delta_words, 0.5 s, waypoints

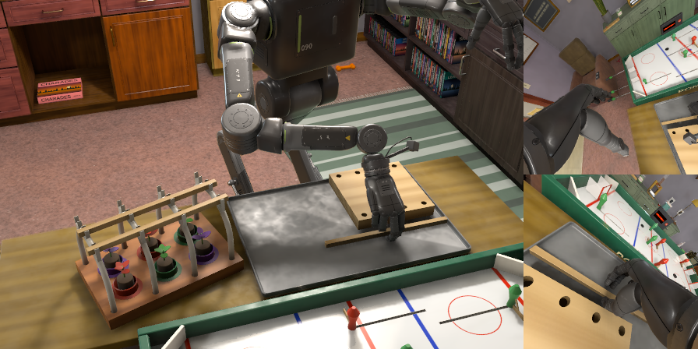R 279 959 1115, 0 100 0, 27 0 -96, 23, tips 15 28 124, 24 66 126, 7 66 126, -10 40 66, -21 39 60. L 473 553 1205, 0 100 1, -50 -1 87, 96, tips 15 12 123, 21 -106 124, 4 -106 125, -13 -107 122, -28 -104 102. Base. Camera 979, -1 58 82, 100 2 0

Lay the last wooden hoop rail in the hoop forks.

R right 0 tipaway 0 close 13t500505500i500492500m500491499r500500500l500500500 L right 0 B500500500
